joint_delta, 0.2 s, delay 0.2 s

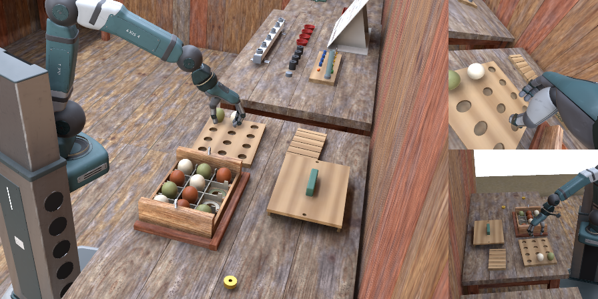R joints 50 0 118 25 4, 384 -357 105, 3 2 -100, 60 -80 0, 44, tips 15 18 125, 22 76 126, 4 77 126. Torso joints 469. Base. Camera -700 -1158 858, 68 50 -54, 62 -78 6

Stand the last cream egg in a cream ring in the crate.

R392574413515494501t500500500i500500500m500500500 B500500500
